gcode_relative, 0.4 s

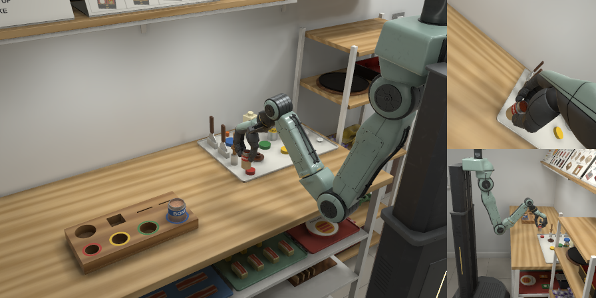R 538 169 107, 0 -1 -100, 98 19 0, 28, tips 20 32 148, 31 78 150, 8 79 150, -13 51 68. Base. Camera -670 796 928, 79 -35 -51, -40 -92 2

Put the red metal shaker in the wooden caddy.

G91 G1 X-21.7 Y90.8 Z6.5 A0.2 B0.0 C6.5 S12.7
